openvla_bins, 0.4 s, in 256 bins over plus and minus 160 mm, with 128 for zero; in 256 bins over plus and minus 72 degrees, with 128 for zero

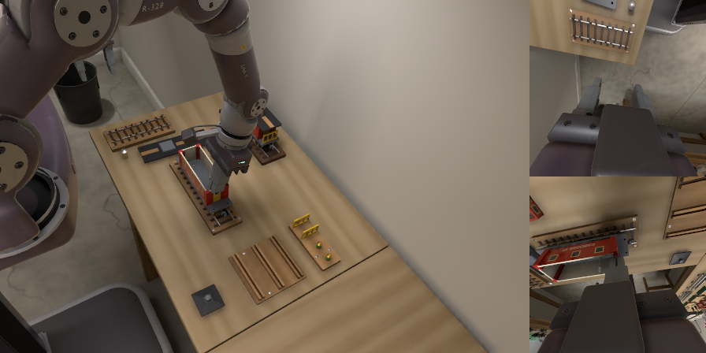R -103 19 857, -31 72 62, 53 67 -52, 2. L -404 -254 963, -10 66 74, -84 35 -42, 57. Base. Camera 1563, 10 -66 -75

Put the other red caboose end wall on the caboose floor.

128 128 128 128 128 128 34 128 128 128 128 128 128 156 128 128 128
